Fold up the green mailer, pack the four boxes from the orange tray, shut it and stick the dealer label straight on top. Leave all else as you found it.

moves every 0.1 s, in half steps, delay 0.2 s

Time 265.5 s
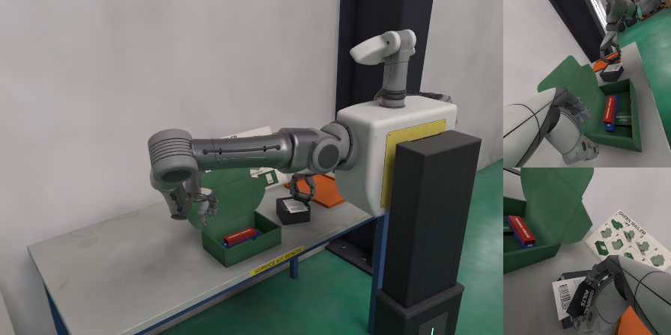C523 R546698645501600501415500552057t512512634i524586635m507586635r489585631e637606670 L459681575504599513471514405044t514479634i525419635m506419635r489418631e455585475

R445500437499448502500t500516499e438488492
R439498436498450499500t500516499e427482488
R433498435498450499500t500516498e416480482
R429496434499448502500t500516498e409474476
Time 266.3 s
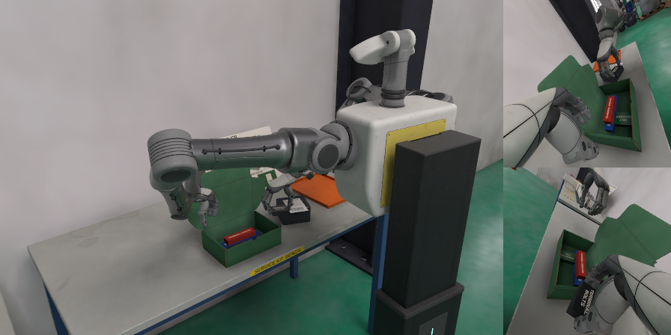C523 R520699619501600501402501481057t512512634i524586635m507586635r489585631e608599665 L459681575504599513471514405044t514479634i525419635m506419635r489418631e455585475

R438502446500454500500t500516498
R445514450500462500500t500516498
R458540459500474500500t499516498m499495499
R474574472t499516499
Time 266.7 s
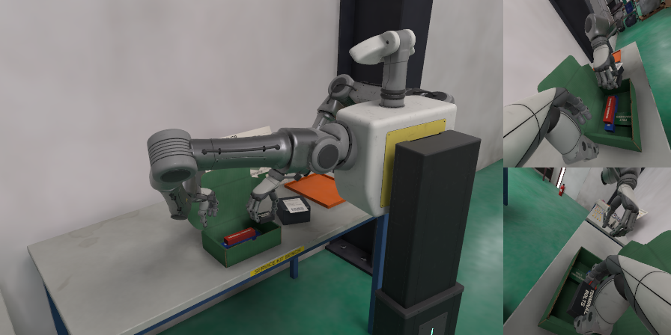C523 R506700608500600501414501449057t512512634i524586635m507586635r489585631e589593654 L459681575504599513471514405044t514479634i525419635m506419635r489418631e455585475

R488594484499498502500t499516499
R498590495t499516498
R503570499t499516498m500495499
R503546499t499516498
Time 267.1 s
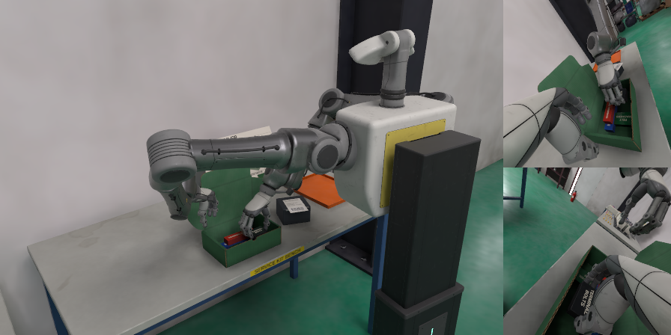C523 R500715603501600500419501441058t512512634i524586635m506586635r489585631e579604646 L459681575504599513471514405044t514479634i525419635m506419635r489418631e455585475

R503524499t500508500i500496500m500497500r500499500
Rt500500501i500499500m499500500r500499500
R503500499t500499500i500501500m500501500r500501500
hold
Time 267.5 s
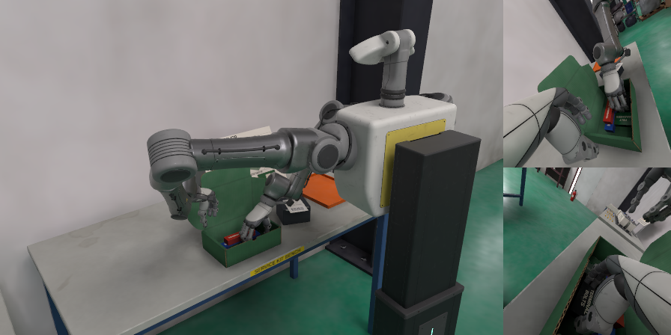C523 R500724603500600500419500442058t512511634i524586635m506586635r489585631e579614644 L459681575504599513471514405044t514479634i525419635m506419635r489418631e455585475

Rt500500499i500501500m500501500r500502500
Rt500499500i500502500m500502500r500502500
Rt499496500i500505500m500506500r500506500
Ri500506500m500509500r500507500
Rt500498500m500506500
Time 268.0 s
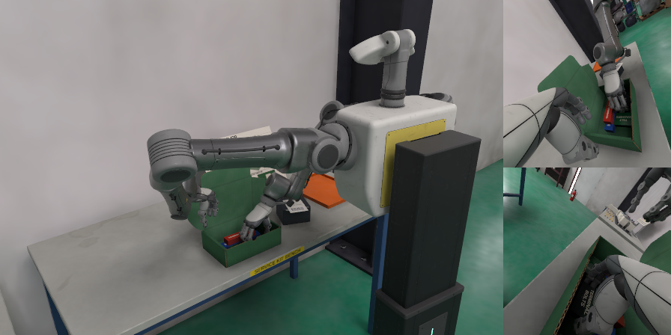C523 R500724603500600500419500442063t512509634i524588635m506588635r489588631e580615644 L459681575504599513471514405044t514479634i525419635m506419635r489418631e455585475

Rt500501500
Rm500499500
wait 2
R503464499
R504426500
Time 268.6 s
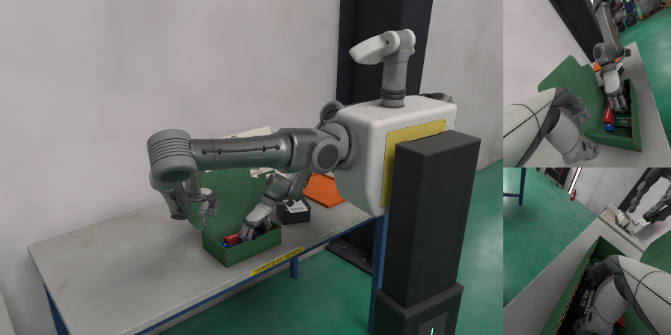C523 R500724603500600500419500442070t512508634i525593635m506594635r488594631e580615644 L459681575504599513471514405044t514479634i525419635m506419635r489418631e455585475

R507394504
R514388508
R525402516502494501500
R540428524504488502500i500501500m500501500r500501500
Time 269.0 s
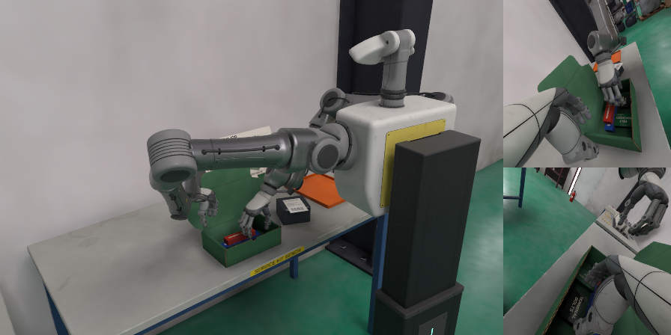C523 R501709603499600501419500442070t512508634i525593635m506594635r489594631e580604647 L459681575504599513471514405044t514479634i525419635m506419635r489418631e455585475

R560448537505484503500
R580460550507482504500
R600466563507480504500
R610472570507480504500t500499500i500501500r500501500
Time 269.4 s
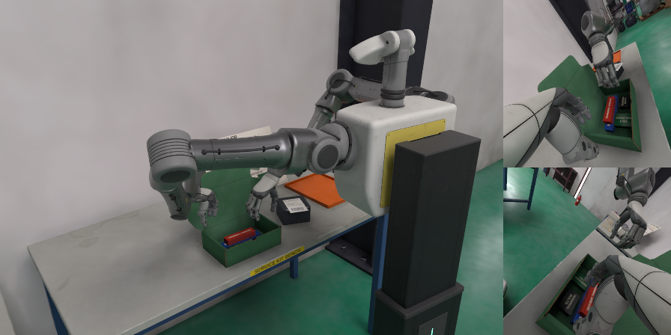C523 R510694609497600504424500435070t512508634i525594635m506594635r488595631e587588653 L459681575504599513471514405044t514479634i525419635m506419635r489418631e455585475

R613476577508480502500
R612480578506480501500
R604482581506482501500
R595484581506484501500
